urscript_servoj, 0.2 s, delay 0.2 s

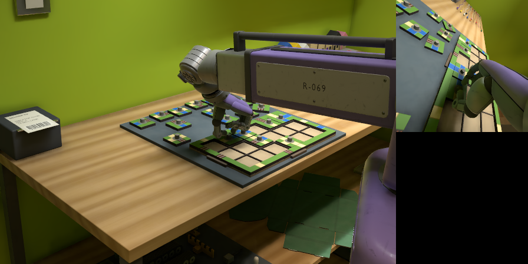R joints 30 81 69 -37 -87 100, 464 -372 28, 0 0 -100, -60 -80 0, 0, tips 18 31 104, 19 60 104, 6 33 79, -8 30 72, -18 31 64. Torso joints 664. Camera 172 699 517, 30 -87 -40, -94 -35 4
servoj([0.5295, 1.4157, 0.069, -0.6406, -1.5162, 1.7532])
rq_move(254)
set_thumb([0.018, 0.031, 0.104])
set_index([0.019, 0.060, 0.104])
set_middle([0.006, 0.033, 0.079])
set_ring([-0.008, 0.030, 0.072])
set_little([-0.018, 0.031, 0.064])
set_torso([0.664])

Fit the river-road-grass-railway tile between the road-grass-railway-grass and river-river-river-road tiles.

servoj([0.5172, 1.4467, 0.102, -0.6481, -1.4740, 1.6431])
rq_move(230)
set_thumb([0.017, 0.027, 0.104])
set_index([0.017, 0.067, 0.105])
set_middle([0.006, 0.035, 0.084])
set_ring([-0.008, 0.031, 0.077])
set_little([-0.018, 0.032, 0.067])
